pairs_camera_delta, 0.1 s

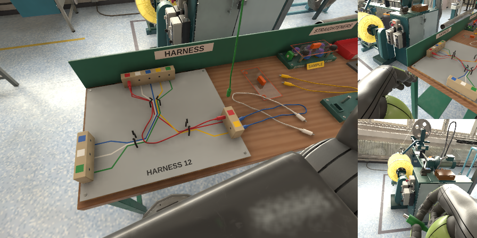R 49 -373 107, -45 24 86, 23 -90 37, 0, tips 19 36 106, 19 57 108, 7 45 63, -10 43 56, -22 42 51. L -563 43 244, 60 53 60, -29 84 -46, 96, tips 15 12 123, 21 -106 124, 4 -106 125, -13 -107 122, -28 -104 102. Base. Head -23 57. Camera 487, 0 -55 -84

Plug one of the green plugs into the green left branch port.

R: position x=+3 y=+0 z=+1 rotation rx=+0.0 ry=-0.1 rz=+0.0 thumb thumb_x=+3 thumb_y=+22 thumb_z=-14 index index_x=+5 index_y=-21 index_z=-17 middle middle_x=+0 middle_y=-1 middle_z=+0 ring ring_x=+0 ring_y=+0 ring_z=+0 little little_x=+0 little_y=+0 little_z=+0 | L: position x=+2 y=-1 z=-1 rotation rx=+0.0 ry=+0.0 rz=+0.0 | head pan=+0.1 tilt=+0.0
